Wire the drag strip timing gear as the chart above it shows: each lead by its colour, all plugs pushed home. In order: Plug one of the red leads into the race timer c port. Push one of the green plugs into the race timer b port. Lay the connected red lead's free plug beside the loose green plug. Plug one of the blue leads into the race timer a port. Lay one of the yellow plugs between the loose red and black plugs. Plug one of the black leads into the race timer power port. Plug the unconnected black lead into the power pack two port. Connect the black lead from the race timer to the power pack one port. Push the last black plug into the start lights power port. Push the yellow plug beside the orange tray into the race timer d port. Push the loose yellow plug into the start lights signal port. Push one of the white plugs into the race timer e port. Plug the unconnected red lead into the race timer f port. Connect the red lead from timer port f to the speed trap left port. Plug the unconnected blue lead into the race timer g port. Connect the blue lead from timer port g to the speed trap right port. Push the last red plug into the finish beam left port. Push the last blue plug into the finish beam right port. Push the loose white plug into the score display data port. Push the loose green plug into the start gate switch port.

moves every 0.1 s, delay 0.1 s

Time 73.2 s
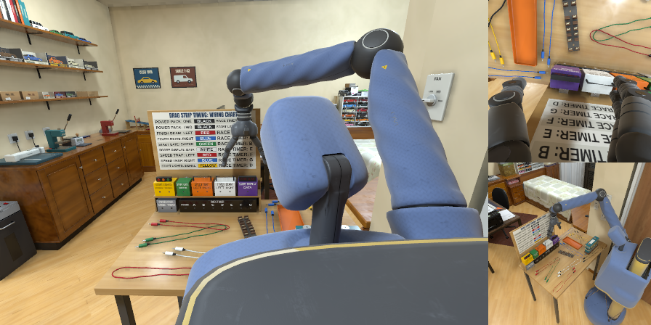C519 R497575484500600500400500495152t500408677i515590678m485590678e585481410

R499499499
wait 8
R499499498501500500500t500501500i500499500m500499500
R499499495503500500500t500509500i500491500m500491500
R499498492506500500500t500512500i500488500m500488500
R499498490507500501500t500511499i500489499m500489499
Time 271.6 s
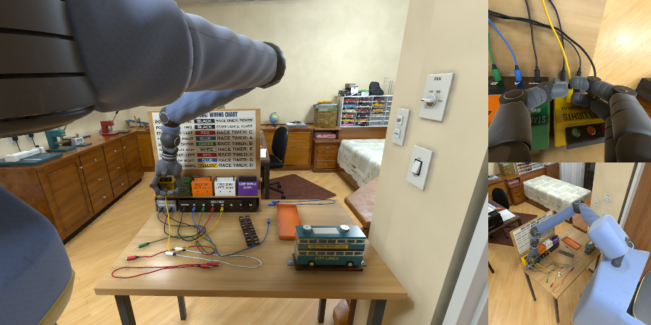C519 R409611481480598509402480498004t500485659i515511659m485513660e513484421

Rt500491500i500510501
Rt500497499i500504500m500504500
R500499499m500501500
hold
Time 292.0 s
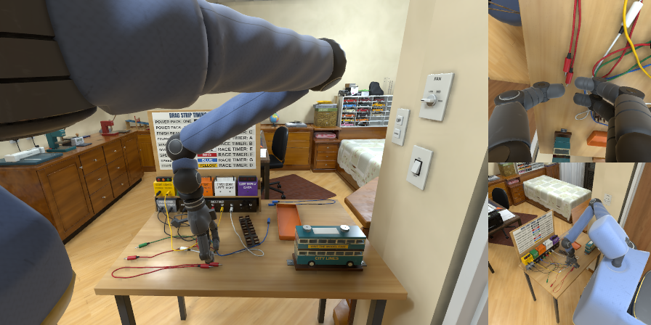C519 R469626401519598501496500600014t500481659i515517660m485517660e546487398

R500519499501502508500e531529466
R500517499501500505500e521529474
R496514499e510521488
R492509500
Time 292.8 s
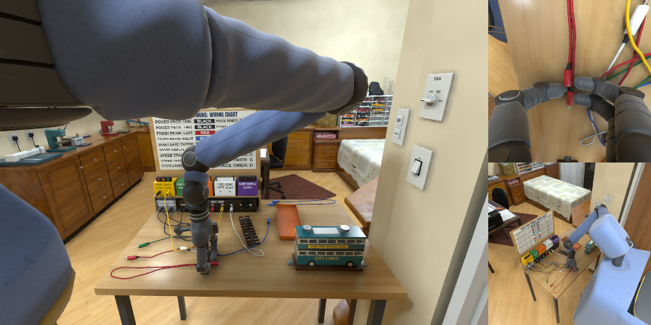C519 R465637402507600500501500600014t500481659i515517660m485517660e553501390

R509499498
hold
hold
hold
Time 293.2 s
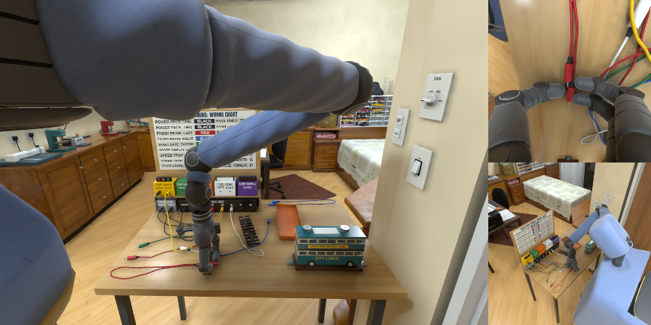C519 R467637401507600500501500600014t500481659i515517660m485517660e555501387

hold
hold
hold
R492498500
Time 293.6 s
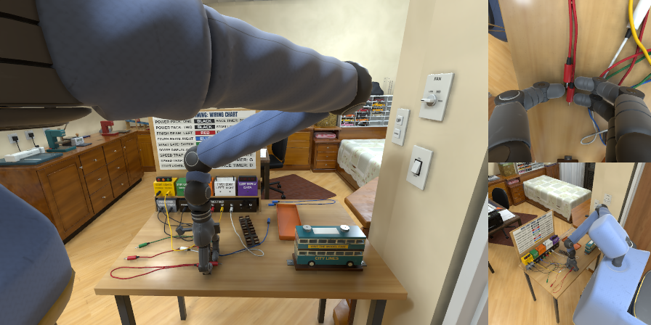C519 R467637402507600500501500600014t500481659i515517660m485517660e555501387

R487498502500499500500
R495498501
R506499500
R508499498
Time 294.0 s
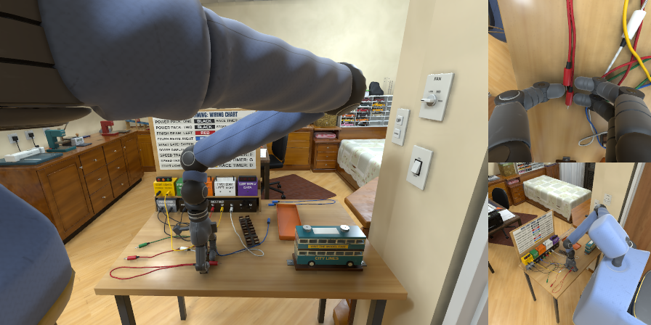C519 R465637402507600500500500600014t500481659i515517660m485517660e553501389

hold
hold
hold
hold
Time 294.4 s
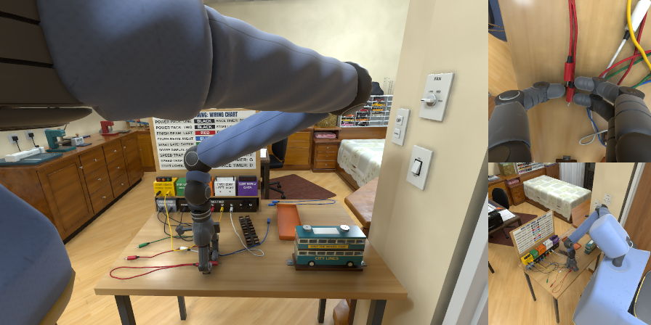C519 R467637402507600500500500600014t500481659i515517660m485517660e555501387

hold
hold
R492498501
R487499502e493500509
R495499501e500498502
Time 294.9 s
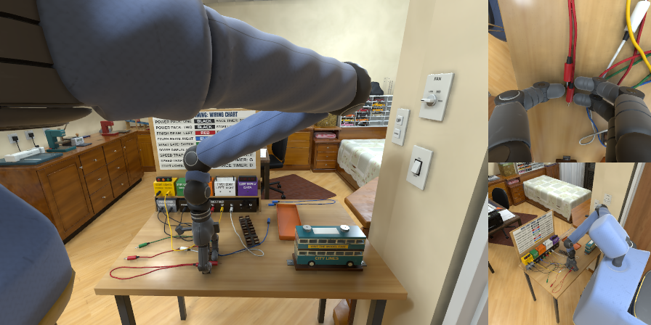C519 R466637402507600500500500600014t500481659i515517660m485517660e554501388

R506499499e509497492
R508498498
R503498499
hold
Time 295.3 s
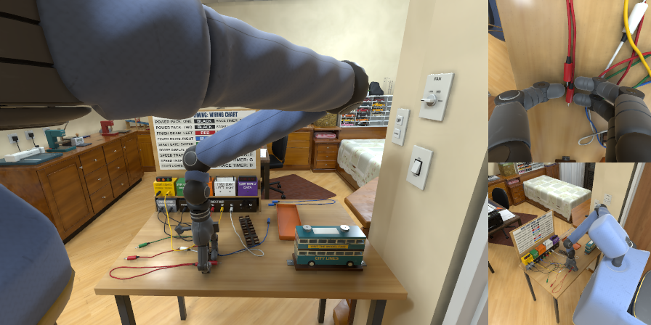C519 R466637403507600500500500600014t500481659i515517660m485517660e554500388

hold
hold
hold
hold
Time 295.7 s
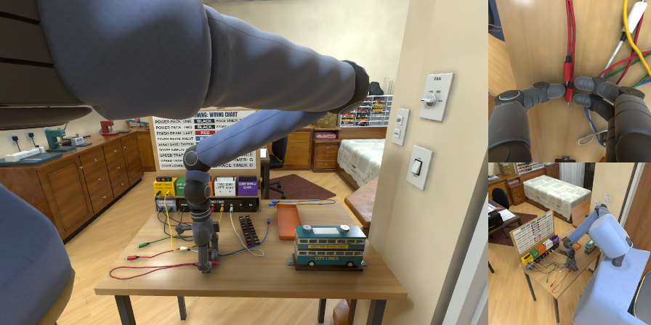C519 R466637403507600500500500600014t500481659i515517660m485517660e554500388

R499499499t500505500i500495500m500495500
R498499500
Rt500505500
Rt500504500i500495500m500495500
Rt500499500i500495500m500500501
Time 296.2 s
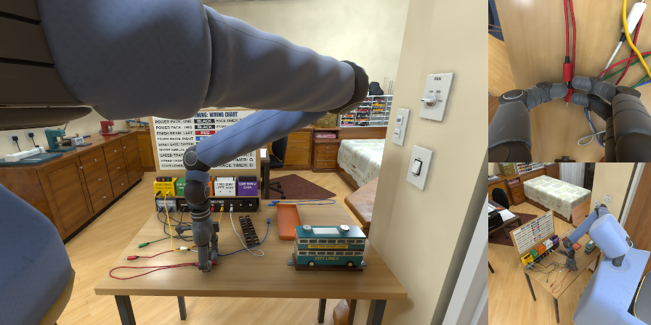C519 R466637403507600500500500600005t500485659i515513660m485513660e554500389

Rt500501498i500498499m500498499
Rt500505497i500496498m500496498
Rt500504498i500498498m500497498
Rt500504498
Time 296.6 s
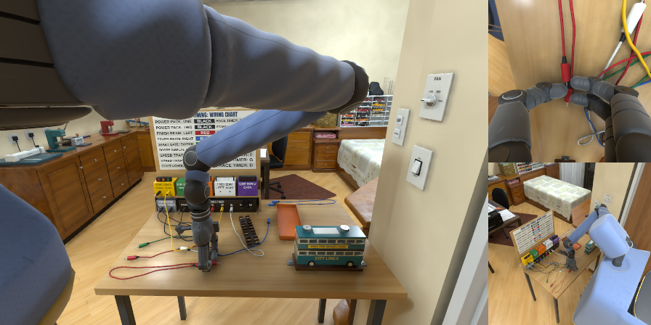C519 R466637403507600500500500600004t500485659i515510660m485513660e554500389

Rt500505498m500496498
Ri500497499
Rt500505497m500495498
hold
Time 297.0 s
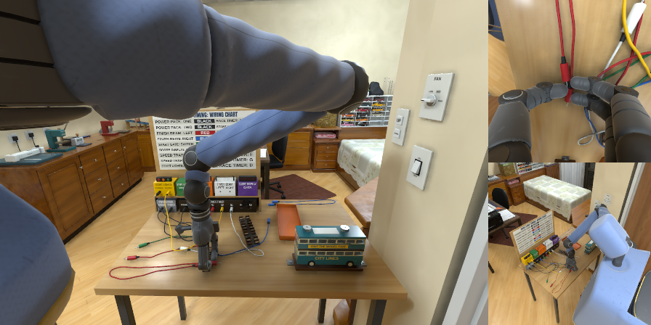C519 R466637403507600500500500600004t500486659i515510660m485513660e554500389

R499497500t500506497i500496498
R499488500t500507496m500494497
R500477500501499500500
R507469505501492500500t500508496i500495497m500493497
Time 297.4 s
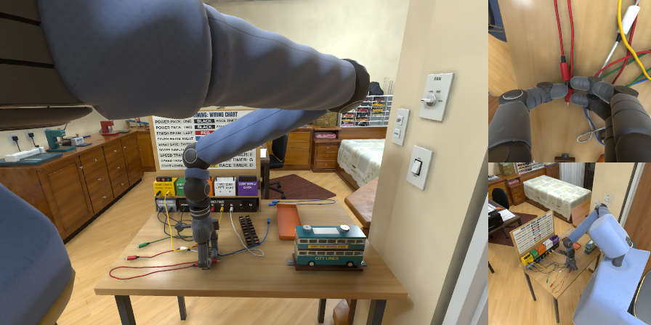C519 R466632404507600501500499600003t500486659i515510660m485513660e555498388

R514466512502484500500
R519466520503477500500t500509495i500494497m500492496e522478474
R522468527503473500500e524480471
R522475536503471501500t500510494i500493496m500491495e522486472
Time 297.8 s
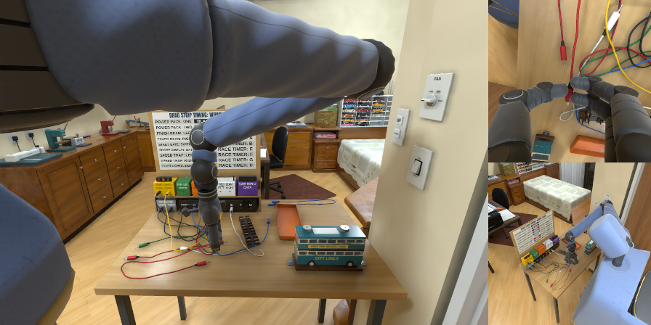C519 R473620410506600506474496596003t500486659i515510660m485513661e561491380

R520483542504471501500e518492475
R518488545504471501500e514495479
R517488548504471502500t500511493i500492495m500489494
R515492547504471502500
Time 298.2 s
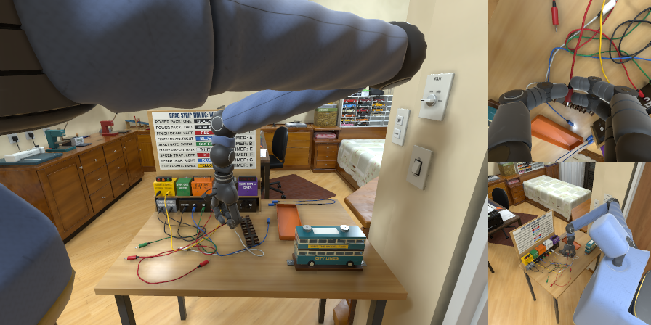C519 R482613429500599512436491576003t500486659i515510660m485513661e568486370

R514493547504470503500
R511495547503470503500t500513492i500491495m500488494e500498500
R509499546503470503500e496498506
R506507545503470504500e491502513
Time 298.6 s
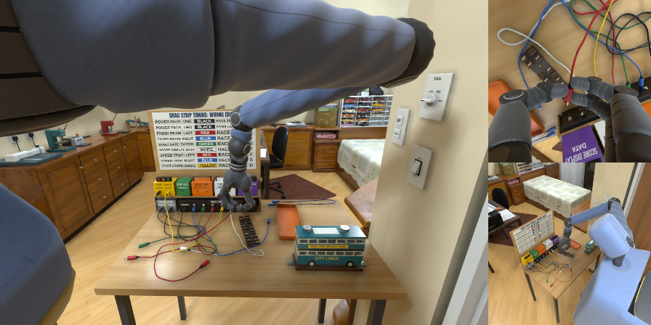C519 R488611449490599513410486541003t500486659i515510660m485513661e569485368

R505517541502472504500e487507519
R504528533502478503500e486511521
R502537522502484502500e486516520
R502535513502489501500e489516517
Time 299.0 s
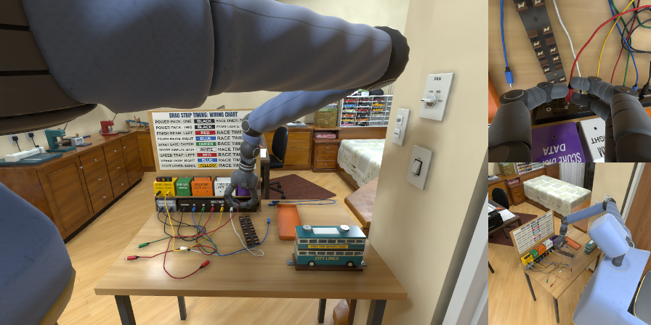C519 R490621465481598509402480506003t500486659i515510660m485513661e564487376

R501523508501494500500
R500512502501497500500
hold
hold
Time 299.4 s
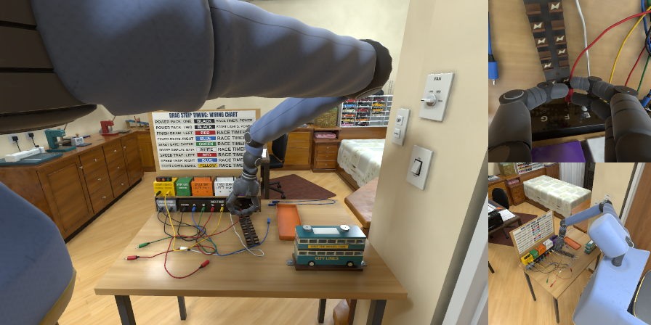C519 R491630469479597508402479497003t500486659i515510660m485513661e560491381

hold
R499499499
hold
hold
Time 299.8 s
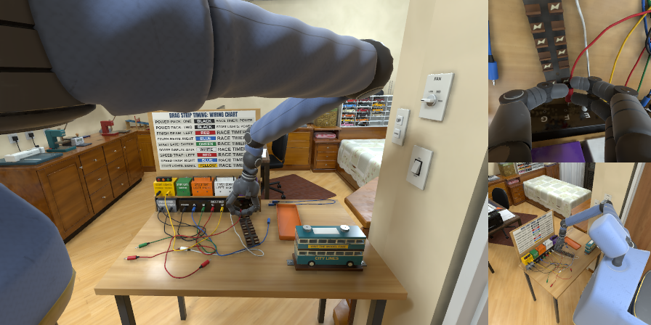C519 R491630469479597509402480497003t500486659i515510660m485513661e561491381

hold
R499500503500501500500t500515491i500489494m500486493
R499502507t500515490i500488493m500486492
R499504509500501500500
R499503508500501500500t500516490m500485492
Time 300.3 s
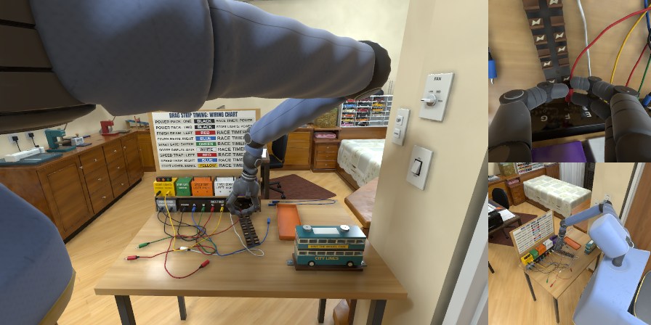C519 R491631470479597509402479498003t500486659i515510660m485513661e560492382

R499501508500501500500
R498499507
R499499506
R500499505
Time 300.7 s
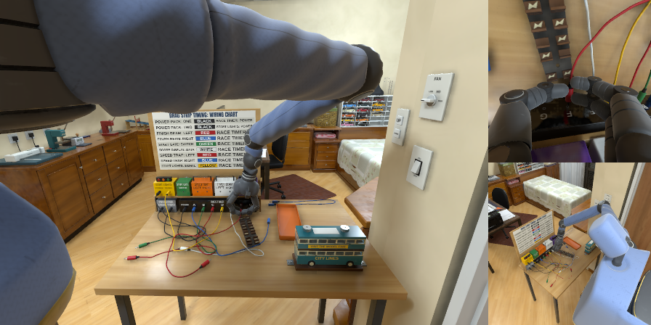C519 R491633475479597509402479499003t500487659i515510660m485513661e557493385

R499498503
hold
hold
R499498503
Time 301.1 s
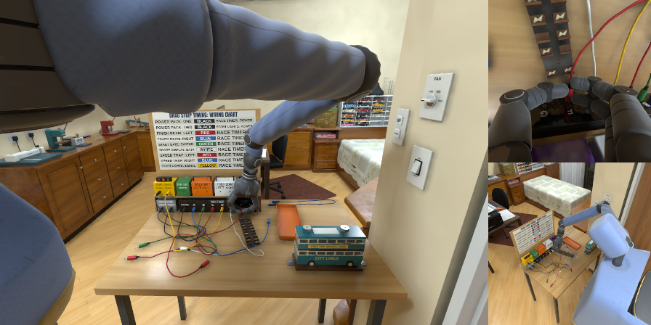C519 R491633475479597509402479499002t500487659i515510660m485513661e557493385

R499497506
R499496508
R499496508
R499497509
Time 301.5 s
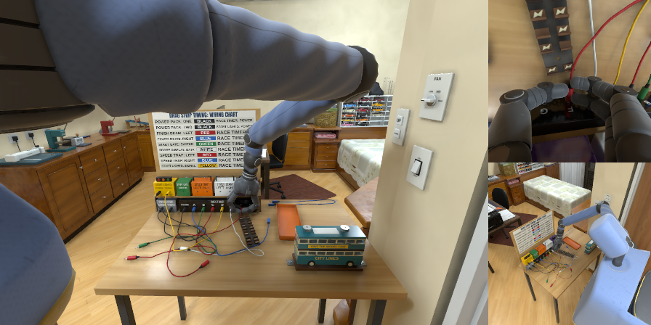C519 R491632477479597509402479499002t500487659i515510660m485513661e556493386

R499497509
R499497506
hold
hold
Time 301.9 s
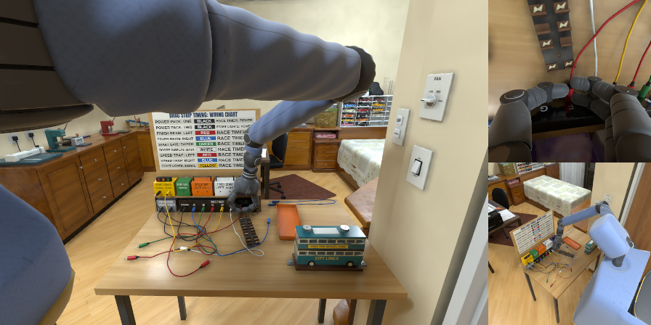C519 R491632478479597508402479499002t500487659i515510660m485513661e555493387

R500497503
R500498500
R500498498t500510493i500493495m500490494
Rt500499498i500503498m500500497
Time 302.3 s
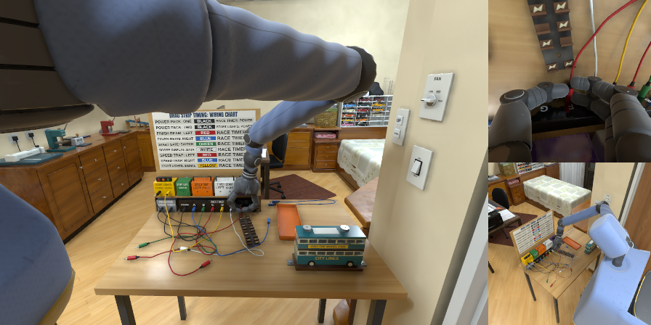C519 R491632478479597509402479499002t500487660i515510660m485513661e556493387

R499498498t500491501i500510500m500507499
Rt500490501i500511500m500508499
Rt500491500m500508500
Rt500497499i500504500m500503500
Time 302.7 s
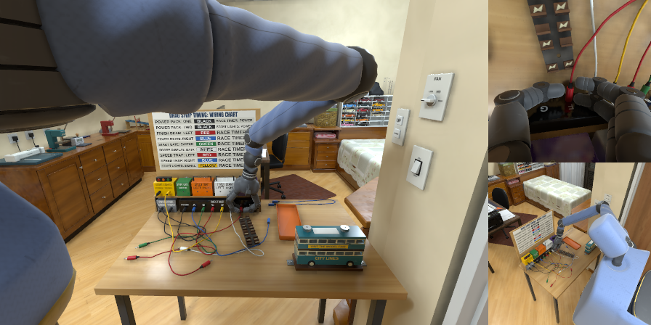C519 R491632478479597509402479499018t500479660i515519660m485520660e556493387

Ri500501500
hold
R500497498
R501490494e502494499
R501482489500501499500t500504500i500496500m500496500e506491494
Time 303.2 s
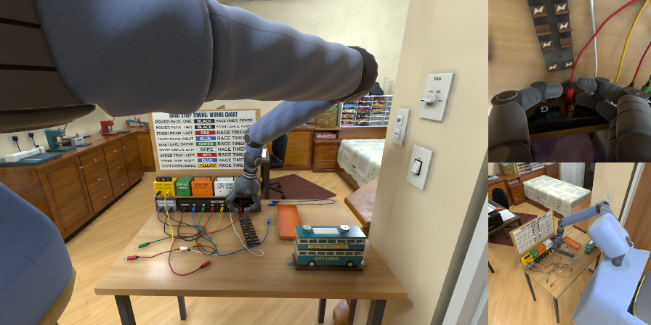C519 R492632477479597509402479499021t500477659i515521660m485521660e557492386

R499475484501503499500t500504498i500497499m500498499e512491487
R495474476501504499500t500503500i500497500m500497500e515493482
R488473466503508498500t500503498i500497499m500497499
R482478455504512496500t500507496i500494497m500494497
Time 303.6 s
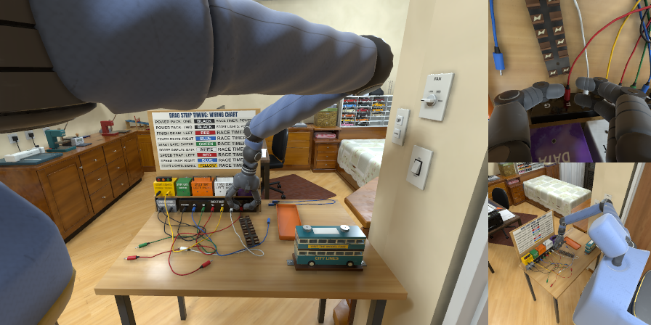C519 R491623471481598511402480502015t500481658i515518660m485519659e561488380

R477486445504514495500t500501500i500499500m500499500
R475494442504515495500t500503499i500497499m500497499e509501487
R474499440505516494500t500496503i500503502m500503502
R475499441504516494500m500502502e497502505
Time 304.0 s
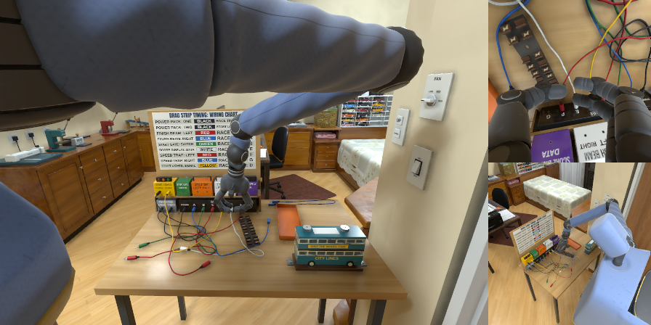C519 R482618450491597520403486521008t500484656i515515659m485515658e568488371

R475499440504515494500e490501516
R475499442503515494500
R477499446502514494500
R479499452502512493500
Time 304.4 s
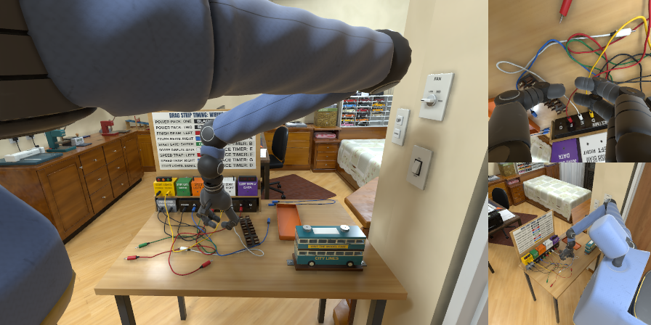C519 R472618425504596528409492542013t500481658i515517660m485517660e564489377

R481502457502511493500e453503553
R482505460501510494500e448503554
R485508467500509495500e447503548
R489512476500507496500e452501540
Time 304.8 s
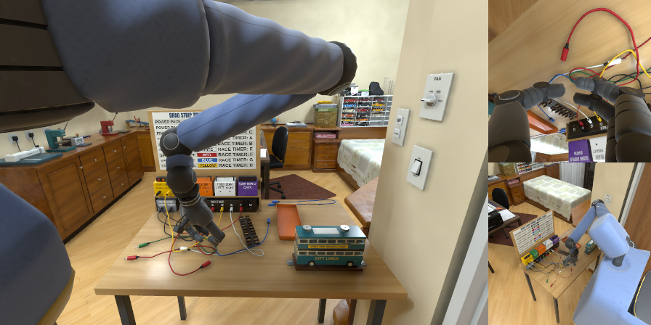C519 R464618407516594530417496556014t500481658i515517660m485517660e546490398

R494511485500504497500e464497529
hold
R499501497
hold
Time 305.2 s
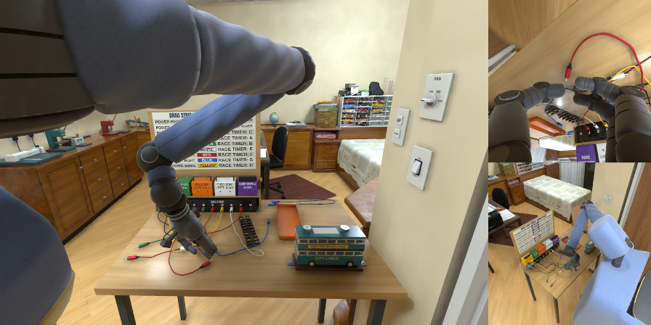C519 R462623400521593529421499561014t500481658i515517660m485517660e530489411

hold
hold
hold
hold
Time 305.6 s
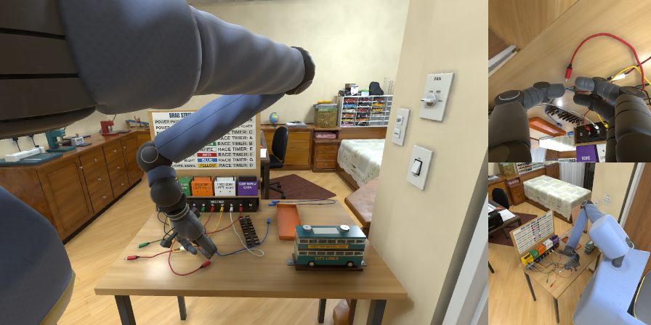C519 R462623400521593529421499561014t500481658i515517660m485517660e529489411

hold
R500503498497502501500
R499507499494503503500
R499511499492504507500
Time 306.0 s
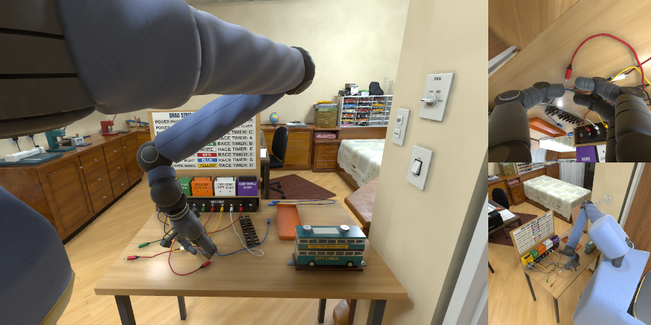C519 R462623400521594527422500562014t500481658i515517660m485517660e531489410

R499513499490505509500
R500514500490505509500
R499514500490504509500e538515464
R499514499493503507500e531522468
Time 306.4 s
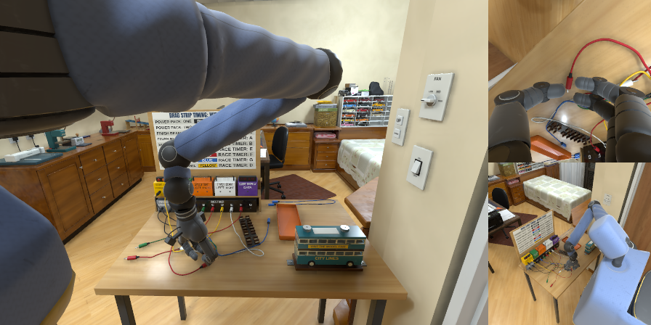C519 R462629400513598513426501567014t500481658i515517660m485517660e544492399

R499514499496502505500e522519477
R499514499498501503500
R499511500
R499506500
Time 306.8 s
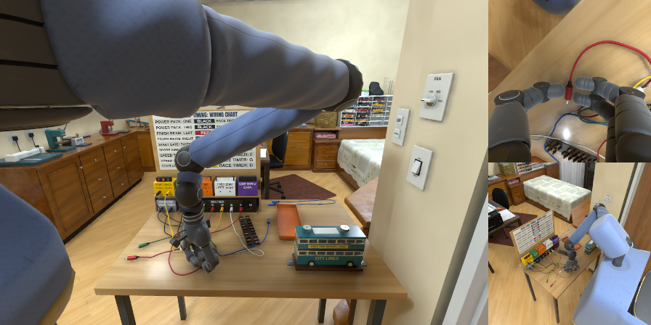C519 R461636400506600505428501569014t500481658i515517660m485517660e552500391

hold
hold
R500499498
Ri500501501
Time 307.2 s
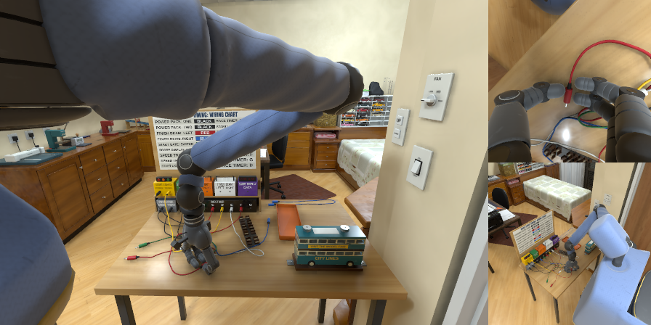C519 R461638400505600505428500569013t500481658i515517659m485517660e552501391

Ri500501502
hold
hold
R499498499t500505500i500496501m500495500
R499497498
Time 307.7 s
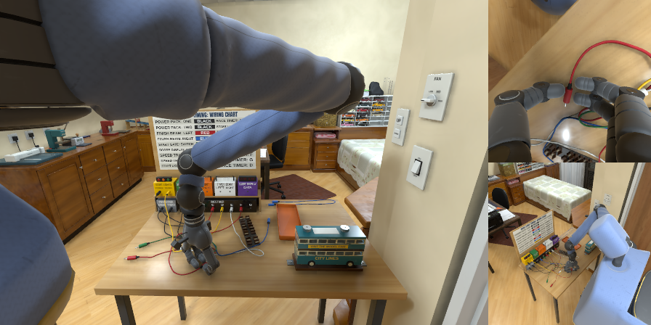C519 R461638400505600505428500569014t500481658i515517660m485517660e552501390

R499497498t500505500i500495500m500495500
Rt500504500i500494500m500495500
Rt500498500m500499500
Ri500497499m500500499
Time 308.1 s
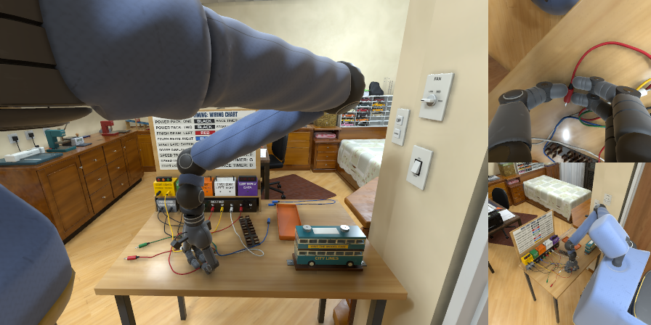C519 R461637399505600505428500569005t500486659i515513661m485513661e552500390

Rt500504498i500496498m500496498
hold
Ri500498498
Rt500504498
